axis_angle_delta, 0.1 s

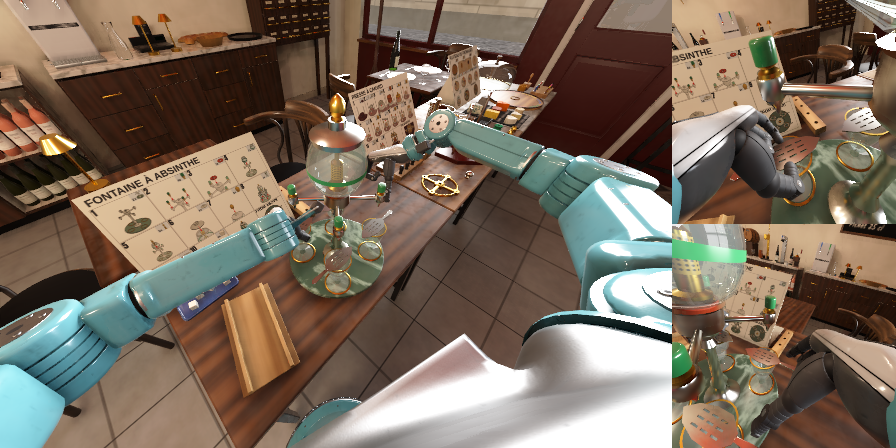R 543 -338 179, -18 47 -87, 93 38 1, 72, tips 15 -12 123, 15 105 124, 6 43 74. L 540 -121 121, 15 -47 -87, -94 -33 1, 21, tips 17 -21 106, 17 -71 108, 6 -44 67. Base. Camera 149 -36 573, 60 -30 -74, -45 -89 0

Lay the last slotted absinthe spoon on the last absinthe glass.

right position: -1.0 -0.8 0.0; rotation: -0.11 -0.22 0.97 2.1; gripper: 6.3; thumb: 0.0 0.8 0.1; index: 0.0 -0.8 0.1; middle: 0.0 0.0 0.0
left position: 0.0 0.0 -0.1; rotation: -0.01 0.05 -1.00 0.4; gripper: 2.3; thumb: 0.0 0.1 0.0; index: 0.0 -0.1 0.0; middle: 0.0 0.0 0.0
base: 0.0 0.0 0.0
